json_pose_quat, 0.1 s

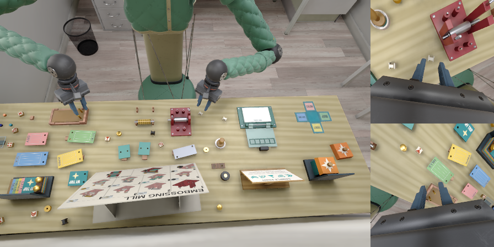R 587 -342 949, 30 -6 -95, 71 -66 26, 31. L 541 197 871, 24 -19 -95, -63 -78 0, 32. Base. Camera 1026 57 1722, -42 5 -91, 5 100 4
{"right": {"position": [0.587, -0.342, 0.949], "rotation": [0.087, 0.903, 0.403, 0.125], "gripper": 0.031}, "left": {"position": [0.541, 0.197, 0.871], "rotation": [0.050, 0.932, -0.327, 0.148], "gripper": 0.032}, "base": [0.000, 0.000, 0.000]}

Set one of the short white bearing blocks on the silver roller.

{"left": {"position": [0.542, 0.197, 0.868], "rotation": [0.050, 0.932, -0.327, 0.145]}}
